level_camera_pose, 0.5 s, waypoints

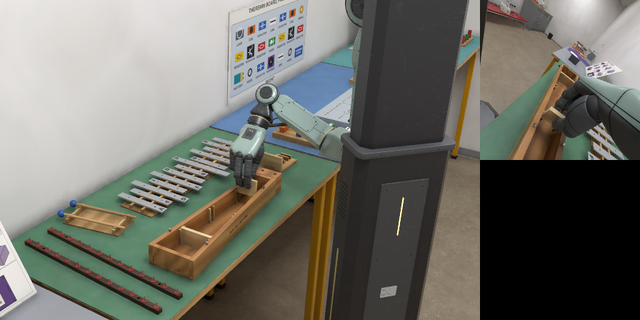R 45 902 1688, -7 99 -10, -49 -12 -86, 5, tips 19 43 148, 31 68 149, 9 67 150, -14 51 68. Base. Camera 994, 1 44 90, 100 -3 0
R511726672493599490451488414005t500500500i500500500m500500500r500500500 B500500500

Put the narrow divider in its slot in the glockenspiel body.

R511728671498600498451497413000t502514496i499494498m499493497
